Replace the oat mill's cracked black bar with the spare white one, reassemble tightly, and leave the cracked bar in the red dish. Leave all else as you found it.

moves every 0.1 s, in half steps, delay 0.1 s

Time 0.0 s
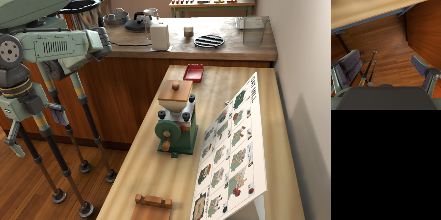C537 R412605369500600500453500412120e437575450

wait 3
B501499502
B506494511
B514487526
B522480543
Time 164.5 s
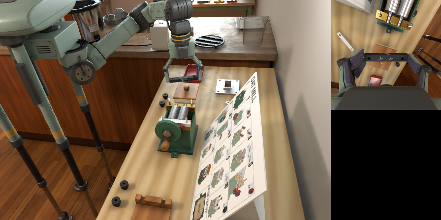C537 R510617458501600499401500485103e467580538

R524530614502452501500e453514568
R524530614503452499500e452514563
R524530614501452498500e450512557
R525530612500452500500e454514550
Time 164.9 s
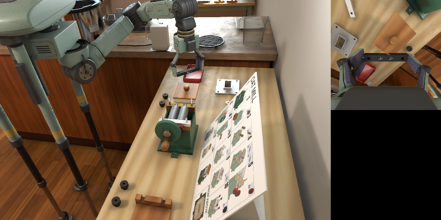C537 R514623480500600500411500454103e459582549

R523532611500452500500e458514543
R524540609502450501500e461516538
R523546607503450499500e463518534
R521552603501452498500e466524532
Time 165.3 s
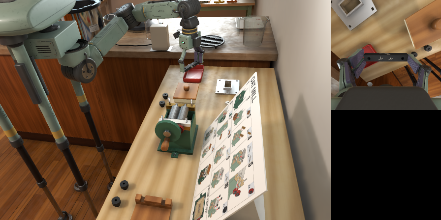C537 R521631507500600500438499422103e448587561

R520554600500454500500e470526529
R519552590500458500500e479522521
R518544579503462499500e485516515
R512532557501472498500
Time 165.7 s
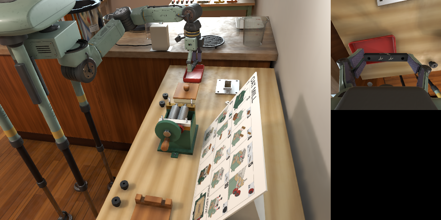C537 R524641526499600499464499407103e444591565

R507518533501484498500
R503510515500492500500
hold
R500500500
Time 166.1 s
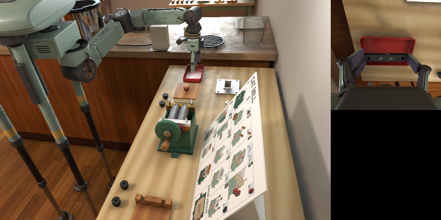C537 R526646535500600499478499402103e442594567

hold
hold
R496512498500502500500
R493526496
R495530497500502500500
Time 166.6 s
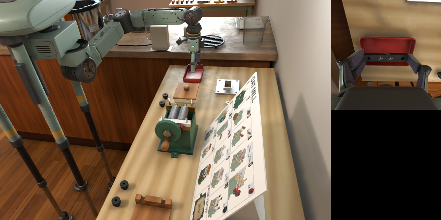C537 R526647535500600500478500403103e442594567

R497522496
R499520497
R500520500
R500520500e499504502
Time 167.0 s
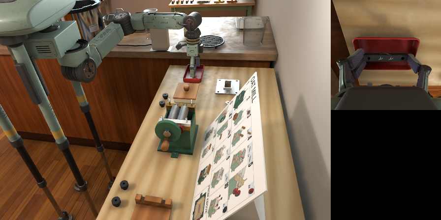C537 R525653534500600500477500403103e442597568

R500518500e500500500
R500512500
R500506500500500500510
R500502500500500500507
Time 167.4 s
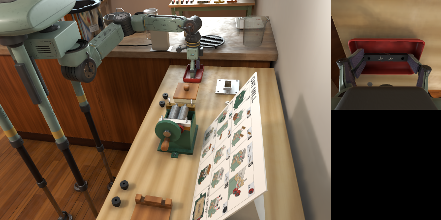C537 R525657534500600500477500403103e442598568

hold
hold
hold
hold
R500480500
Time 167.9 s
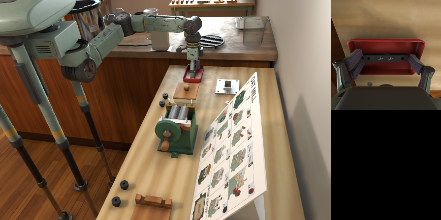C537 R525657534500600500477500403110e442598568

R502460496
R510456478501494498500
R522466453500486500510
R535484424500478500500e553480461
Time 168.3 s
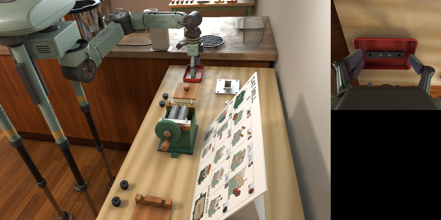C537 R526650532500600500478500402110e443596567

R546496400500472500500e570484447
R548502392502470501500e574492440
R549502390500468500500e572494435
R549500390498468499500e571496429
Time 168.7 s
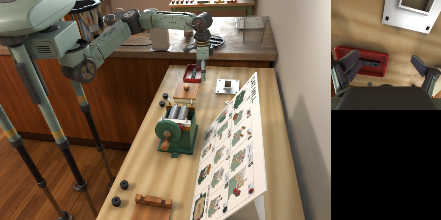C537 R536649509499600500501500400120e460592553

R549500390500470500500e568500423
R550500388501470498500e564500417
R550500388499468497500e560500412
R550498393499470497500e554502406
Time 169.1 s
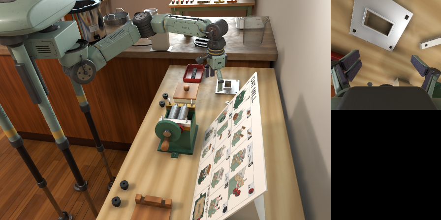C537 R547649485499600500524501403120e475592534

R547500394499470497500e550504402
R545504402501472498500
R539506417501476498500
R527506442498484499500
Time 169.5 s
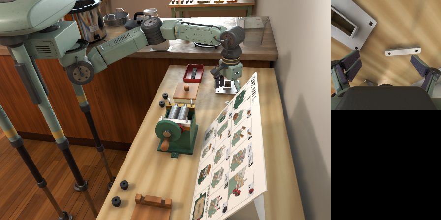C537 R557649463499600501545501411120e484594513

R519506462498490499500
R509504484
R502502496501498498500
hold
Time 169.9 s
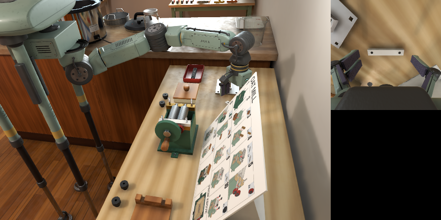C537 R560650456499600500551500414120e486596507

hold
hold
hold
R500512500
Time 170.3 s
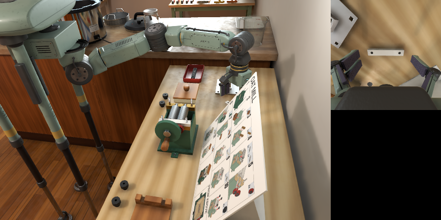C537 R560650456500600500551500414120e486596507

R501526503
R501530503
R499526502
R498522499e500506504
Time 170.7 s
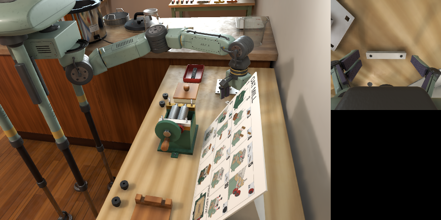C537 R560655457500600500551500414120e486598508

R500518500e498502504
R500510500
hold
R500500500498500499471
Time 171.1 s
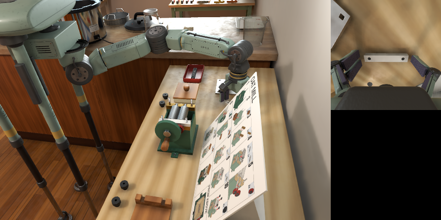C537 R560658457500600500551500414120e486599508

hold
hold
hold
hold
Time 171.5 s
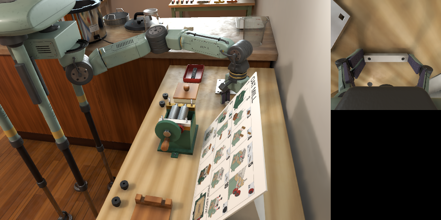C537 R560658457500600500551500414103e486599509

hold
hold
hold
hold
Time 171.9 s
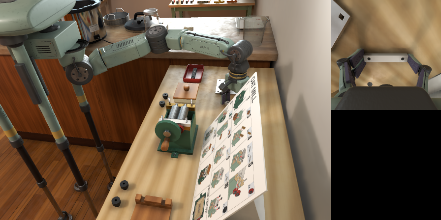C537 R560658457500600500551500414103e486599509

hold
R500478500
R495452497500510500500
R471424486500544500500
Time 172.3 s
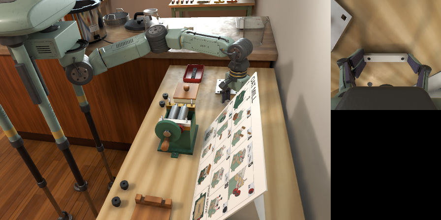C537 R560653456500600500548499413103e486597509

R447406475502582501500e484452512
R434396470502602501500e480442512
R431394469502608501500e479446509
R431398469499610502500e484458505
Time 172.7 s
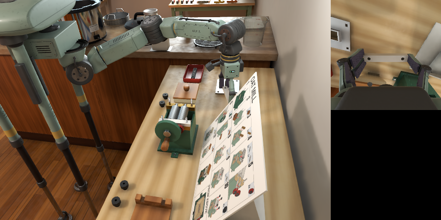C537 R547632451501600500482501402103e482586512

R427402467501610503500e487466499
R417428461501608503500e486472504
R402456455501610503500
R391480449502610501500
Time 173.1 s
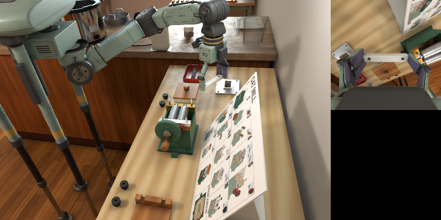C537 R528616442501600500415501448103e479580514

R388494447499606502500e503510506
R395504451501598503500e504512500
R412512461501580503500e507516495
R447524475499550502500
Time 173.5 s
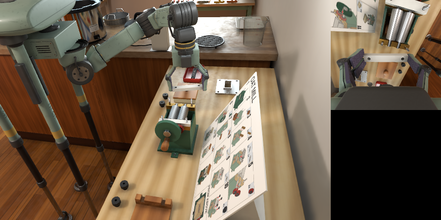C537 R508615433501600500401501510103e479581514

R482528490
R498522499
hold
hold
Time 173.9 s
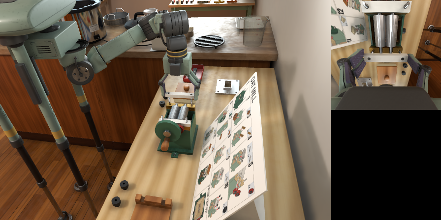C537 R504620431500600500403500524103e481585515

hold
R501504498
R500508496
R499512497
R500512500
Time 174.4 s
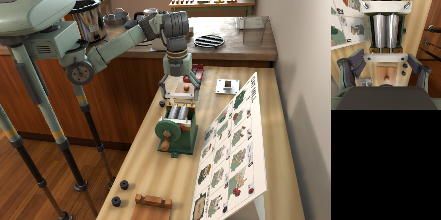C537 R504621431500600500403500524103e481585514

hold
R500502500
hold
hold
R500510500
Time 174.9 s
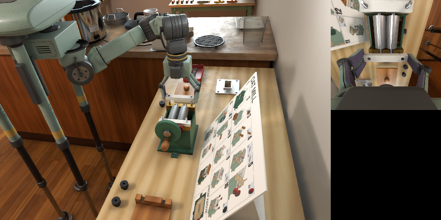C537 R504622431500600500403500524103e481586515

R500520500
R500522500
R500518500
R500510500
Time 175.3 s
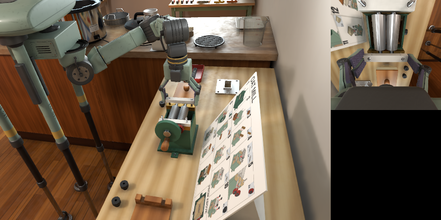C537 R504626431500600500403500524103e482588515

R500508500500500500500
hold
hold
R500506500
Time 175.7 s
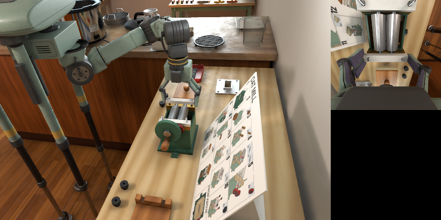C537 R504626431499600500403499524103e482589515

R501502498e497492501
hold
hold
R502502501
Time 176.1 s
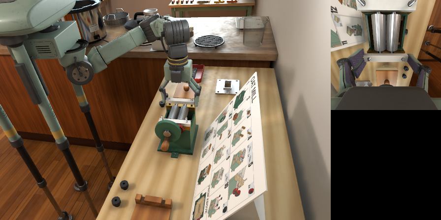C537 R504626431500600500403500524103e481588515

hold
R501502503
hold
R499502502
hold
R498498499
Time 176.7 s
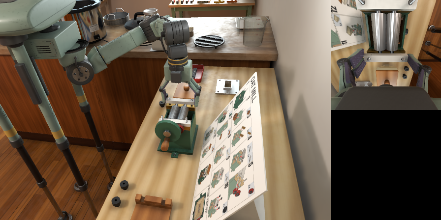C537 R504626431500600500403500524103e481588516

R499500497
hold
R501502498
R502502501
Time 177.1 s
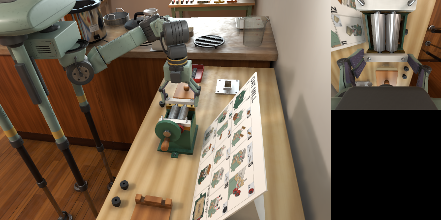C537 R504626431500600500403500524103e481588515

R500504500
hold
hold
hold
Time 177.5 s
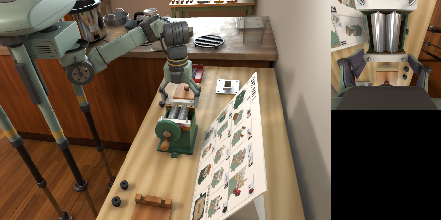C537 R504627431500600500403500524103e482588516

R500504500
R500510500
R500512500
R500510500
hold
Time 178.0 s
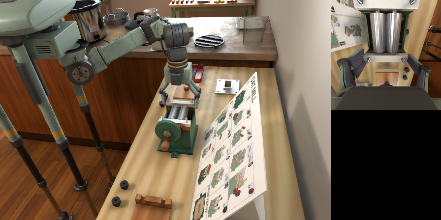C537 R504629431500600500403500524103e482589516

hold
R500502500500500500512
hold
hold
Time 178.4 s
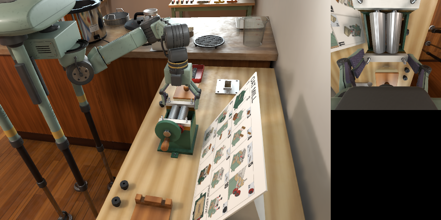C537 R504629431500600500403500524103e482589516

hold
hold
hold
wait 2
R500478500
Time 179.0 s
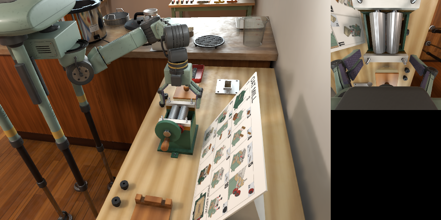C537 R504629431500600500403500524115e482590516

R502454501
R507430508e490466492
R518422521500500500460e486460497
R543446551500500500460e485478519
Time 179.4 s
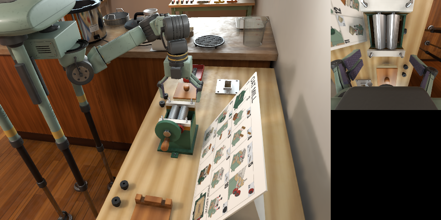C537 R505620431500600500403500524115e481586515

R566482580500500500460e488502539
R579510594500500500460e490518547
R580522595500500500460e491524545
R580528595501500498460e482504545
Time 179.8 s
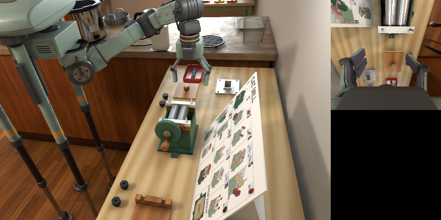C537 R519615449500600499403500524090e478586524

R579530594501500498468e481496538
R578530595e489504528
R577532593e497520521
R578534591e501524514
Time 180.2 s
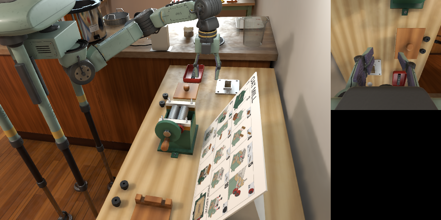C537 R536621469500600499403500524054e475587530

R576540590e505524507
R572556585e505528507
R565570577
R556574565
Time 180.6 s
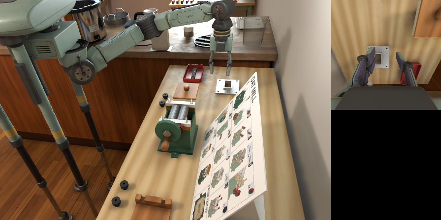C537 R550629485499600499403500524054e476592531

R546570553
R534552537
R521532523501502498500
R510514508
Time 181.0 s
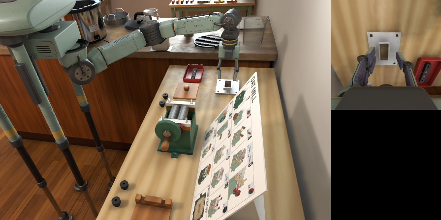C537 R560643498499600499403500524054e478600531

hold
R501500498
R500500500
hold
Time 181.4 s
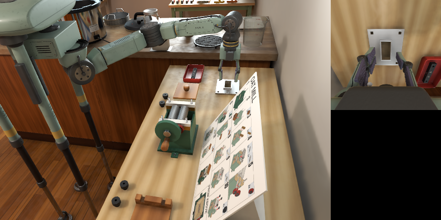C537 R561645499500600500403500525054e478601531

hold
R500514500
R500526500
R500530500
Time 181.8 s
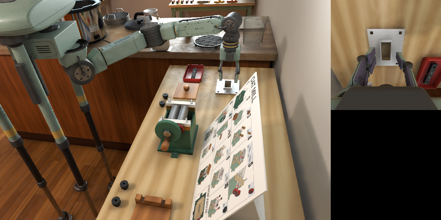C537 R561648499500600500403500525054e478602532

R500526500e500506504
R500522500
R499518502
hold
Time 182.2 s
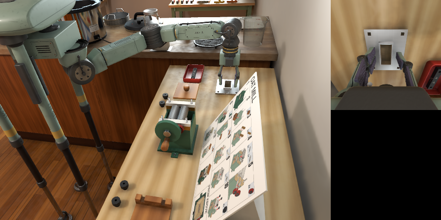C537 R561652499500600500403500525054e478603532

hold
hold
R501500498500500500469
hold
hold
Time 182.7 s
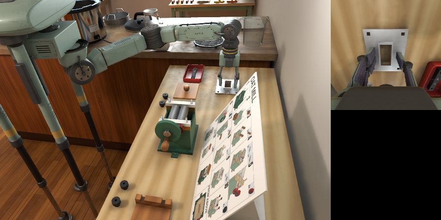C537 R561653499500600500403500525050e478604533

hold
hold
hold
hold
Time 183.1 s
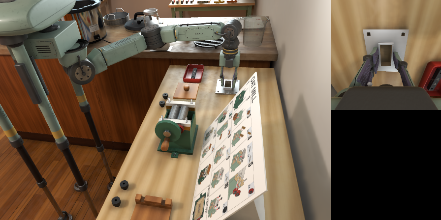C537 R561653499500600500403500525036e478604533

hold
hold
hold
R500480500
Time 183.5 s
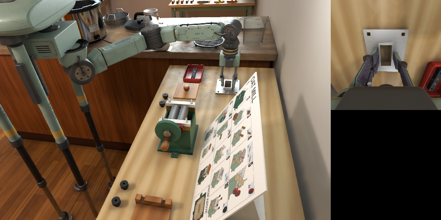C537 R561653499500600500403500525035e478604533

R496458495
R480434473
R462420449e492458498
R450414434e491452495
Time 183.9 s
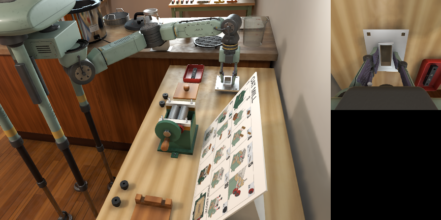C537 R559643495500600500403500525035e477598532

R447414430e491452491
R445420426
R442426422
R438438418
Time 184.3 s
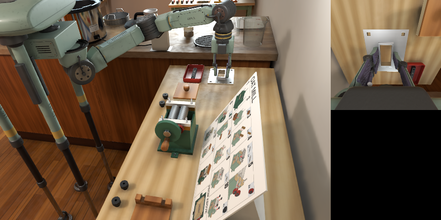C537 R548628482501600500403501525035e476591531

R435448414e500466475
R432452408e500466470
R432456408e503470465
R432464408499498502500e505474462
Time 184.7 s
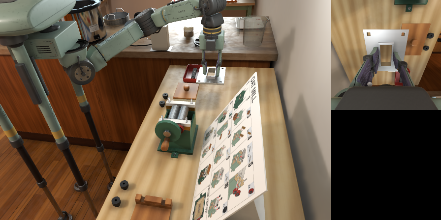C537 R533615461501600500403501525035e476583524

R430472407e507476458
R430484404e508482456
R428494403e510486453
R426498402e509484446
